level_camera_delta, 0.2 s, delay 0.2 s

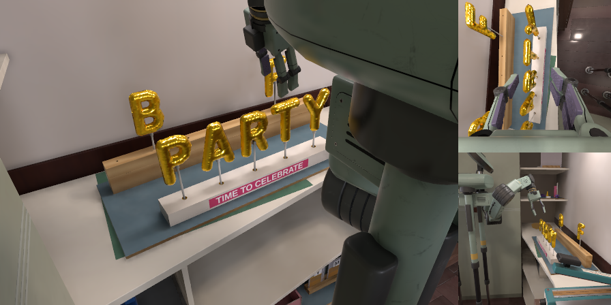R 81 238 657, 14 90 40, 53 27 -80, 59. Camera 544, -3 53 85, 100 6 0

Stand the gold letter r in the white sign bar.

R502498496501500501500
